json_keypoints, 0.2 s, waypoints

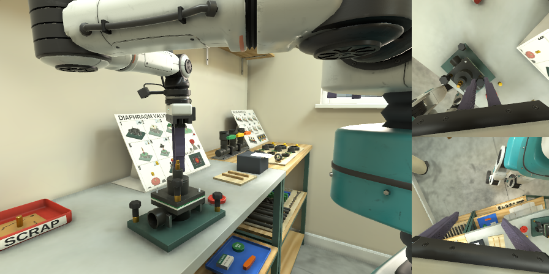R 322 -280 1150, 0 0 -100, 0 100 0, 128. L 474 223 954, 0 0 -100, 97 -24 0, 24. Base. Camera -71 461 1113, 85 -51 -13, -51 -86 0
{"right": {"points": [322.5, -280.0, 1269.5, 322.4, -353.8, 1149.4, 322.4, -205.8, 1149.6]}, "left": {"points": [473.7, 223.1, 1073.6, 495.0, 217.3, 953.6, 452.4, 227.8, 953.5]}, "base": [0.0, 0.0, 0.000]}

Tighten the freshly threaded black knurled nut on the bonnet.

{"right": {"points": [322.0, -279.8, 1269.4, 321.9, -353.7, 1149.3, 321.9, -205.7, 1149.6]}, "left": {"points": [472.3, 224.7, 1074.0, 479.2, 207.7, 954.1, 466.7, 240.8, 953.9]}, "base": [0.1, -0.1, 0.000]}
